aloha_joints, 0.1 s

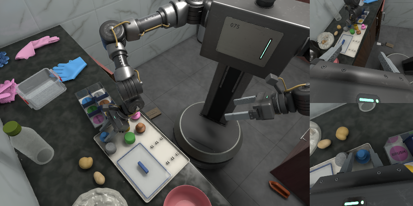R joints 86 39 -106 96 -66 -52 -7, 659 -370 47, 65 -36 -67, -49 -87 0, 47. L joints 83 42 -55 135 -64 1 -99, 434 61 283, 18 -78 -59, -92 7 -38, 110. Torso joints 690. Camera 896 26 848, -50 -30 -81, -51 86 0
[1.447, 0.729, -0.967, 2.352, -1.110, 0.025, -1.723, 1.00, 1.508, 0.681, -1.853, 1.670, -1.158, -0.907, -0.126, 0.43, 0.690]

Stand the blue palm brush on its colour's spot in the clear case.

[1.447, 0.730, -0.966, 2.352, -1.109, 0.025, -1.724, 1.00, 1.508, 0.681, -1.853, 1.673, -1.160, -0.908, -0.124, 0.21, 0.690]
